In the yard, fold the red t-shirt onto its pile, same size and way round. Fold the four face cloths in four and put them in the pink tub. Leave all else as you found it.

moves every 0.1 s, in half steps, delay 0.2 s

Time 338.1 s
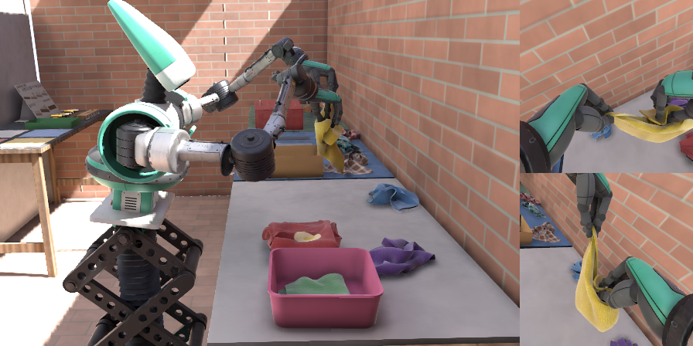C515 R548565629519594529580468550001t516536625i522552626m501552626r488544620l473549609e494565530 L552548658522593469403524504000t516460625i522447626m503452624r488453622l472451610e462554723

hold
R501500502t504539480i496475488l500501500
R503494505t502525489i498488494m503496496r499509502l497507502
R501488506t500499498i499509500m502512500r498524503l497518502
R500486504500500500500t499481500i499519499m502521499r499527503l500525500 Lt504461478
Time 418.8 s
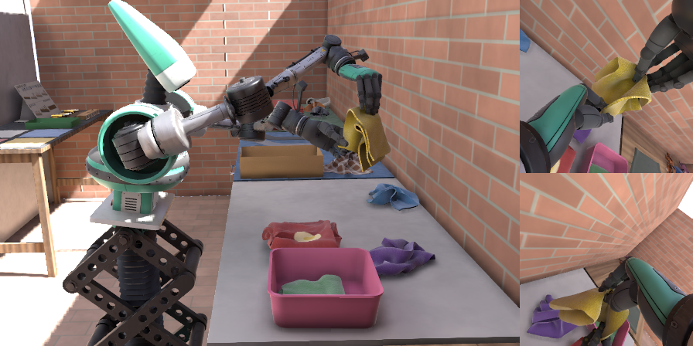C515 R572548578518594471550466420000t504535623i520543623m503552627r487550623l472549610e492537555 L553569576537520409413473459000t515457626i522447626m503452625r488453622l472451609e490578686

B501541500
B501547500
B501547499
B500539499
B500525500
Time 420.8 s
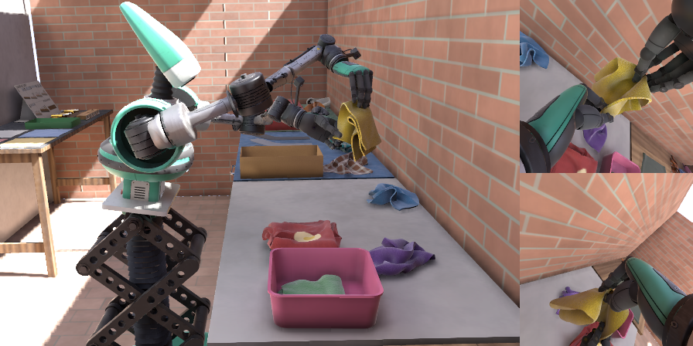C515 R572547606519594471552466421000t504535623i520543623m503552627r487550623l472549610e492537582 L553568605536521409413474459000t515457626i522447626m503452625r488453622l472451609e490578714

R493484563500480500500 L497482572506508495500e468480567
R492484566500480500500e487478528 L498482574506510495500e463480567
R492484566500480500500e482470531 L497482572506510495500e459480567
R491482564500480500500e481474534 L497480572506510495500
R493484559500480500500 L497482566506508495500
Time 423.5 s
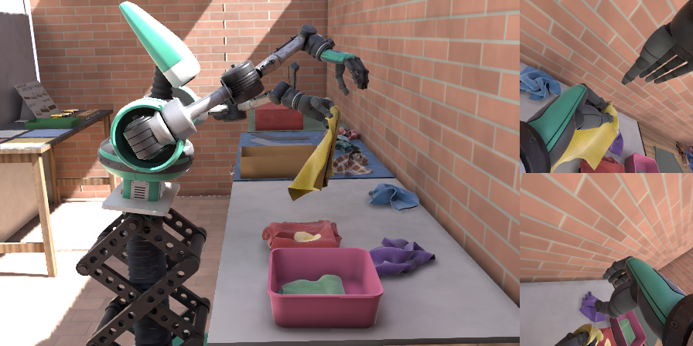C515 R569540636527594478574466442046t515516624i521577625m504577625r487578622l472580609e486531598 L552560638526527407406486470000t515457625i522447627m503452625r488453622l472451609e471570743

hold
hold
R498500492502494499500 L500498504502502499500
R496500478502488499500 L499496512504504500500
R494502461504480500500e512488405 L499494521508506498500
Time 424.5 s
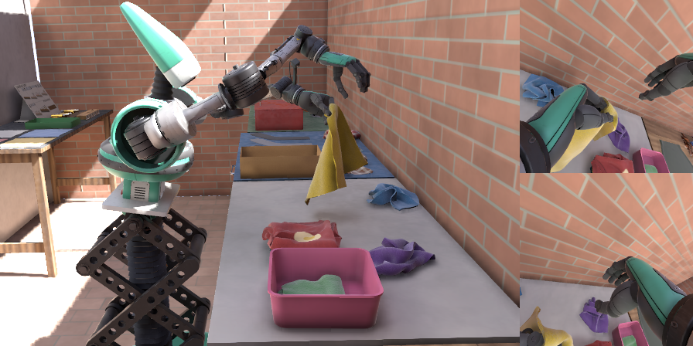C515 R567541625531594489585467459045t515517624i521577626m504577625r487578622l472580609e489530574 L552559645520535409404490475000t515457625i522447627m503452625r488453622l472451609e468567746

R486510453510472502500 L501488533519512498500e490480507
R486510462510474502500 L499488530519514498500
R484512472511476504500 L498488528521514497500
R486514480511480504500 L497488526521514497500
R487514486512482503500 L498488523522514496500
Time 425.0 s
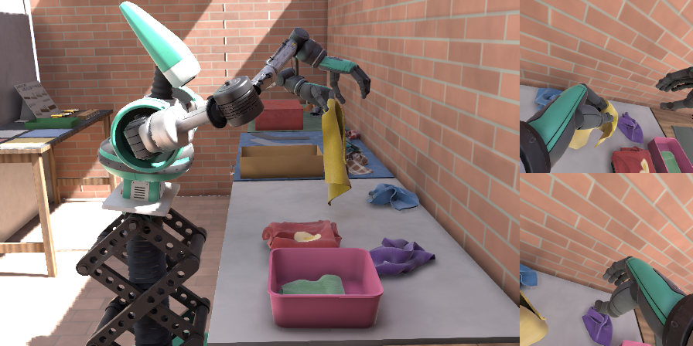C515 R564544613530595506594471481045t515517624i521577626m504577625r487578622l472580609e486537548 L551557654511550414401495485000t515456625i522447627m503452625r488453622l472451609e465563749

R486516489512484503500 L499488521522514496500
R486518489513484505500 L499486521523514493500
R486520489515484504500 L496486520523514493500
R486520489515484504500 L496486520526514494500
R486522489515484504500e478524464 L498486519526514494500
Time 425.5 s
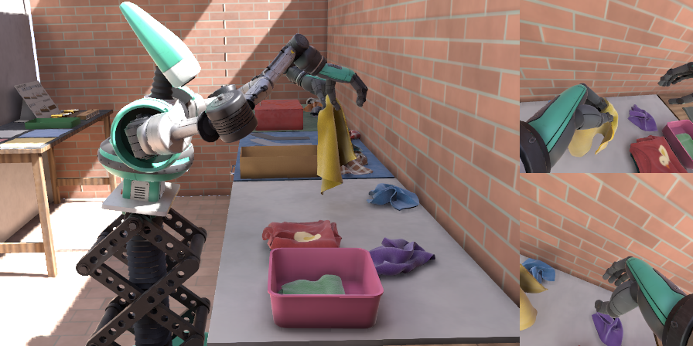C515 R560549610525594521597476493045t515517624i521577626m504577625r487578622l472580609e482544537 L550554661504566425400502497000t515456625i522446627m503452625r488453622l472451609e466560748

R487522491515484504500e477520467 L498488519527514491500
R487526491516484506500 L497488517526514490500
R485526492516484506500 L495488518526514490500
R485528492517486507500 L495486518528512489500
R485528492519488506500 L496486515530512488500
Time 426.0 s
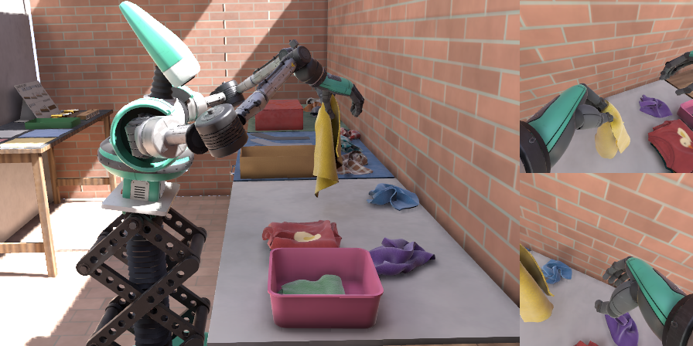C515 R556555609518591537598479504045t515517624i521577626m504577625r487578622l472580609e477551528 L549552666501582442401508510000t515456625i522446627m503452625r488453622l472451609e468557746

R485530492519488506500 L495486512530514488500
R483532493519488506500 L495488512529514486500
R484532494519488506500 L495488512529514486500t505460478
R484534494521490507500 L495488512530514483500
R484536494521492507500 L494488510529512482500
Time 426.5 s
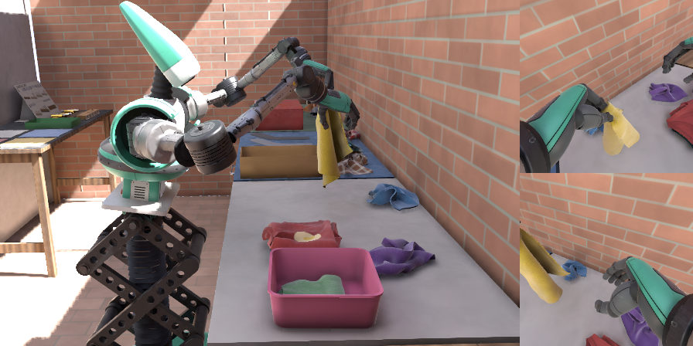C515 R552562607508584553598483512045t515517624i521577626m504577625r487578622l472580609e471558522 L548549671506593465404515525000t515456625i522446627m503452625r488453622l472451609e469553744

R484538494521492507500 L493488508531512481500
R482538495522492509500 L494488505531512481500e493484503
R485536496522494509500 L493488503528512480500
R487534495520496508500 L493490503524510481500
R488528497516496506500 L495492503521510483500
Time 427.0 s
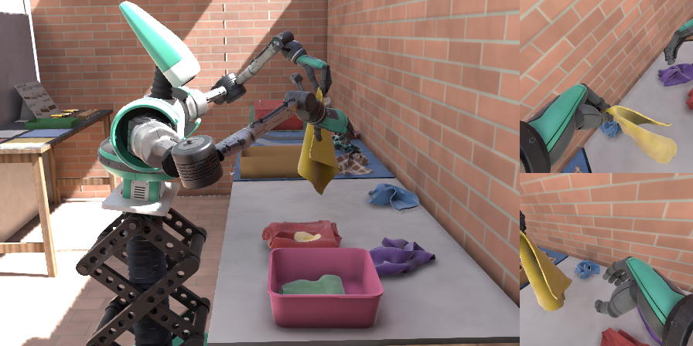C515 R547572607498573568598487516045t515517624i521577626m504577625r487578622l472580609e464565516 L548547674519598490411522540000t515456625i522446627m503452625r488453622l472451609e469549744

R488524499513498505500 L496494502515506486500
R494514501508498503500 L496494502509504491500
R497506499
hold
hold
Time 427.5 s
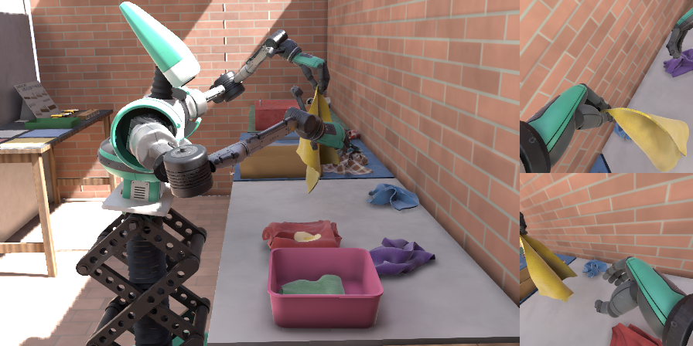C515 R545577607494564576598489517045t515517624i521577626m504577625r487578622l472580609e459569514 L547545675531595502416526548000t515456625i522446627m503452625r488453622l472451609e468548744

hold
hold
hold
hold
hold
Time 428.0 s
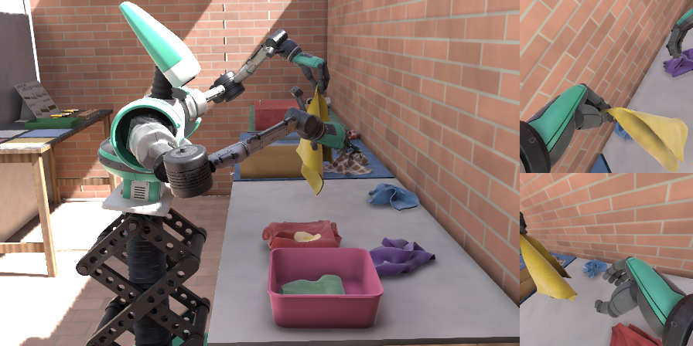C515 R545577607494564576598489517045t515517624i521577626m504577625r487578622l472580609e459569514 L547545675531595502416526548000t515456625i522446627m503452625r488453622l472451609e468548744

hold
hold
hold
hold
hold
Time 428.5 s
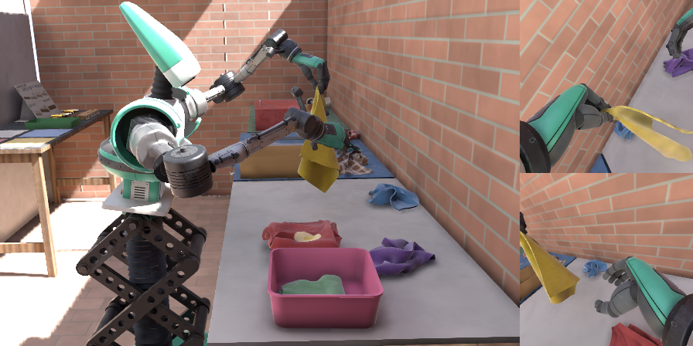C515 R545577607494564576598489517045t515517624i521577626m504577625r487578622l472580609e459569514 L547545675531595502416526548000t515456625i522446627m503452625r488453622l472451609e468548744

hold
hold
hold
hold
hold
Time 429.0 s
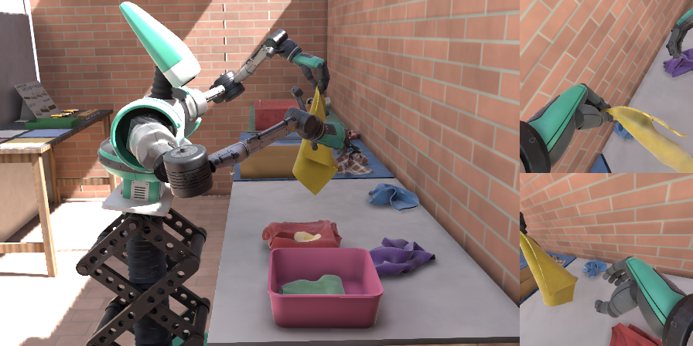C515 R545577607494564576598489517045t515517624i521577626m504577625r487578622l472580609e459569514 L547545675531595502416526548000t515456625i522446627m503452625r488453622l472451609e468548744

hold
hold
hold
hold
hold
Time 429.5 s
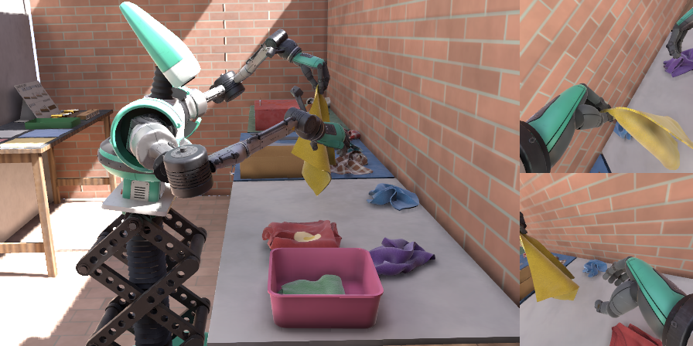C515 R545577607494564576598489517045t515517624i521577626m504577625r487578622l472580609e459569514 L547545675531595502416526548000t515456625i522446627m503452625r488453622l472451609e468548744

hold
hold
hold
hold
hold
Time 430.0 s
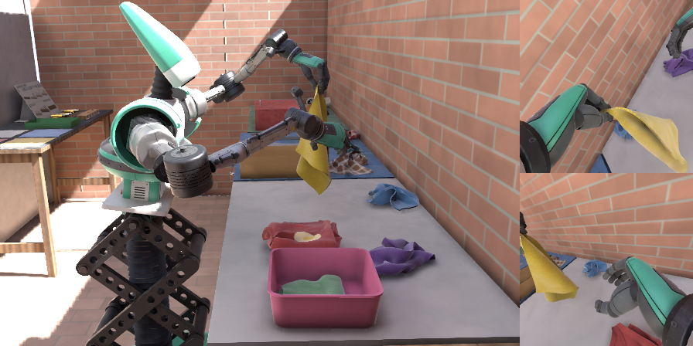C515 R545577607494564576598489517045t515517624i521577626m504577625r487578622l472580609e459569514 L547545675531595502416526548000t515456625i522446627m503452625r488453622l472451609e468548744

hold
hold
hold
hold
hold
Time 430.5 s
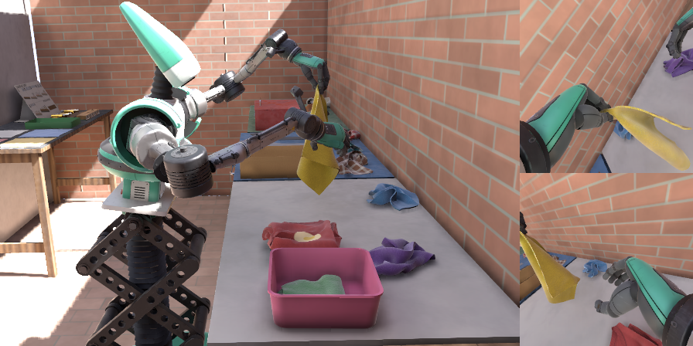C515 R545577607494564576598489517045t515517624i521577626m504577625r487578622l472580609e459569514 L547545675531595502416526548000t515456625i522446627m503452625r488453622l472451609e468548744

hold
hold
hold
hold
hold
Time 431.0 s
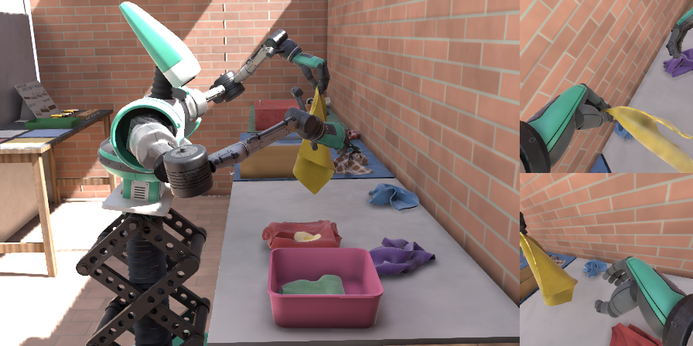C515 R545577607494564576598489517045t515517624i521577626m504577625r487578622l472580609e459569514 L547545675531595502416526548000t515456625i522446627m503452625r488453622l472451609e468548744

hold
hold
hold
hold
hold
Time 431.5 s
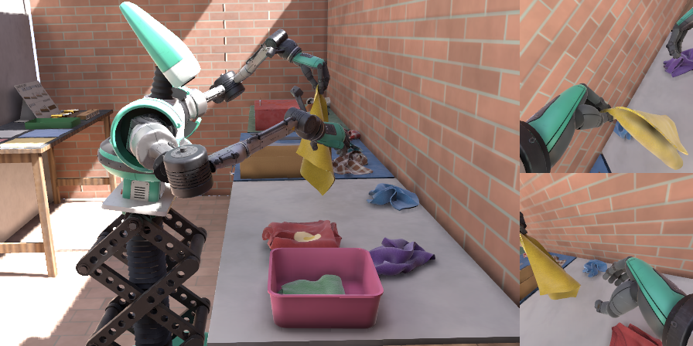C515 R545577607494564576598489517045t515517624i521577626m504577625r487578622l472580609e459569514 L547545675531595502416526548000t515456625i522446627m503452625r488453622l472451609e468548744

hold
hold
hold
hold
hold
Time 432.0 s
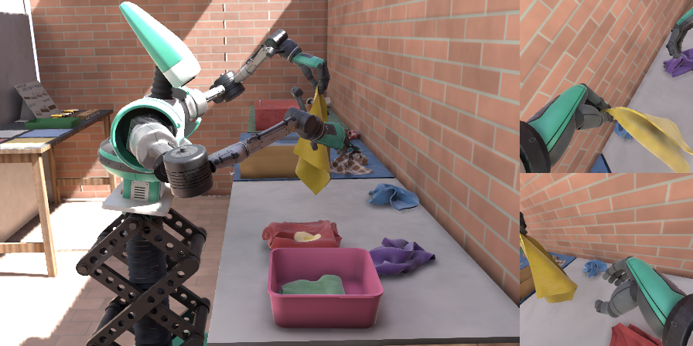C515 R545577607494564576598489517045t515517624i521577626m504577625r487578622l472580609e459569514 L547545675531595502416526548000t515456625i522446627m503452625r488453622l472451609e468548744

hold
hold
hold
hold
hold
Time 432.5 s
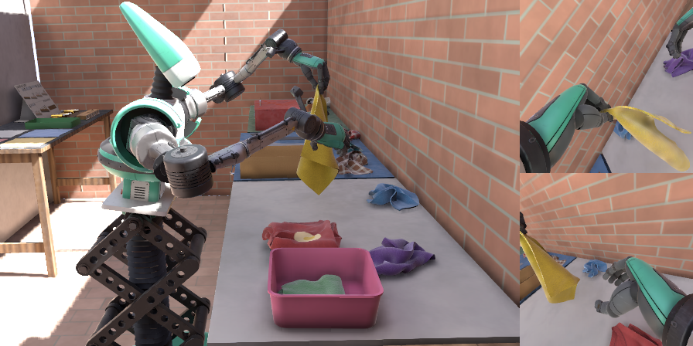C515 R545577607494564576598489517045t515517624i521577626m504577625r487578622l472580609e459569514 L547545675531595502416526548000t515456625i522446627m503452625r488453622l472451609e468548744

hold
hold
hold
hold
hold
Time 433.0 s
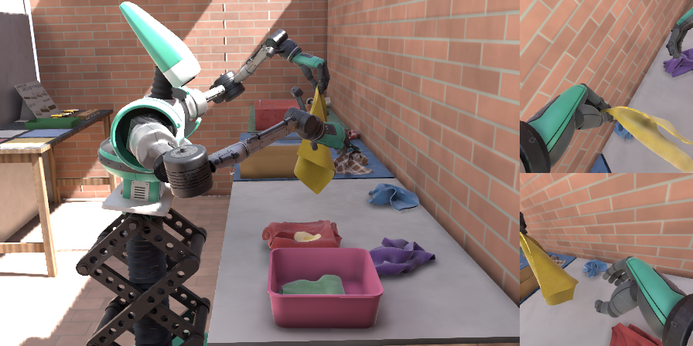C515 R545577607494564576598489517045t515517624i521577626m504577625r487578622l472580609e459569514 L547545675531595502416526548000t515456625i522446627m503452625r488453622l472451609e468548744

hold
hold
hold
hold
hold
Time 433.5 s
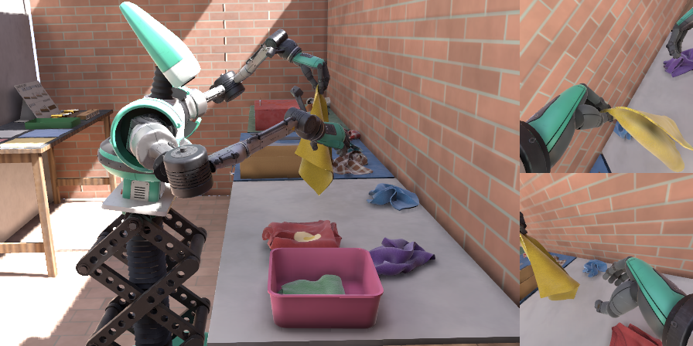C515 R545577607494564576598489517045t515517624i521577626m504577625r487578622l472580609e459569514 L547545675531595502416526548000t515456625i522446627m503452625r488453622l472451609e468548744

hold
hold
hold
hold
hold
